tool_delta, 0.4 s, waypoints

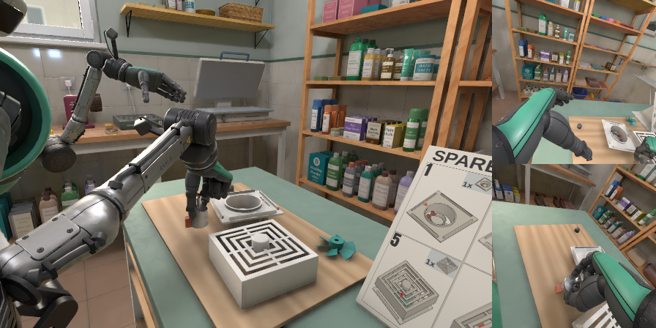R -96 255 531, -17 98 4, 33 2 94, 20, tips 15 22 124, 16 69 125, 6 45 63, -10 43 56, -22 42 51. L -236 39 826, 58 63 -52, -73 11 -68, 96, tips 15 12 123, 21 -106 124, 4 -106 125, -13 -107 122, -28 -104 102. Camera 338, 0 28 96, 100 -1 0

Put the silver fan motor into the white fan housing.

R504505461502500491485t502512497i501488497m500500500r500500500l500499501 L500500500
